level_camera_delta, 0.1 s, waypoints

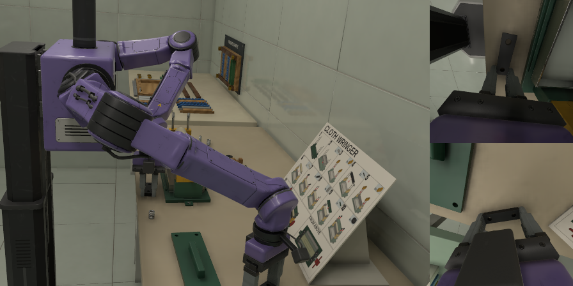R 148 589 804, 0 100 0, 68 0 74, 75. L -152 590 1238, 0 100 0, 100 0 7, 23. Base. Camera 605, 3 32 95, 100 -8 0

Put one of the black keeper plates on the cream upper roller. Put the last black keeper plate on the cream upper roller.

R500480500499501499490 L500470500500499500477 B500500500
